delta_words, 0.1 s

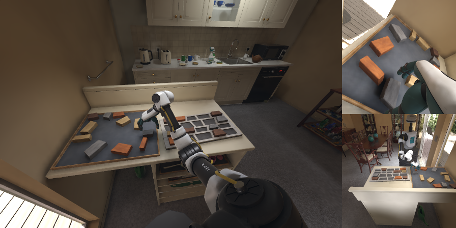R -124 500 501, 0 100 0, -99 0 -12, 82, tips 15 -2 124, 24 96 125, 7 95 125, -10 40 66, -22 39 59. Base. Head -38 36. Camera 1462, 1 62 79, 100 -2 0

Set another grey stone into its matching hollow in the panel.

R left 4 up 2 near 3 tipaway 0t500501500i500500500m500500500r500500500l500500500 B507486514 E501500
